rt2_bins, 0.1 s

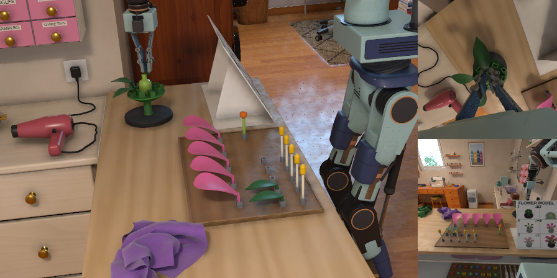R 713 -121 953, 0 -5 -100, -97 22 -1, 8. Base. Camera 650 1708 1527, -6 -90 -42, -99 10 -7

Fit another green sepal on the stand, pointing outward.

0 128 128 126 128 128 128 255 128 128 128
